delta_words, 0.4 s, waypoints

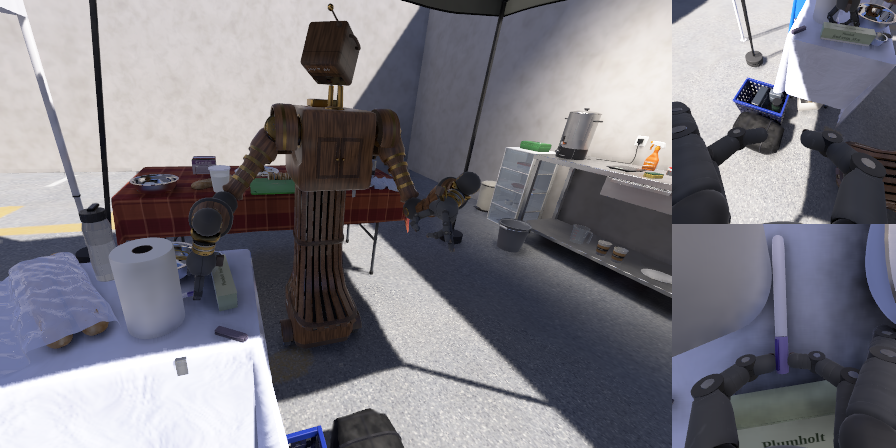R -377 562 742, -23 97 -4, -36 -5 93, 10, tips 0 -16 128, 23 97 134, 0 11 130, -23 97 134. L 292 387 867, -66 61 -43, -54 0 84, 34, tips 0 27 129, 23 -101 130, 0 -25 131, -23 -101 130. Camera 581, 2 39 92, 100 -6 0

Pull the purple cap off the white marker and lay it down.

R right 2 up 4 cw 1 close 10t500503499i500498501m500497500r500496503 L right 0 tipaway 0t500501500i500499499m500500501r500499499
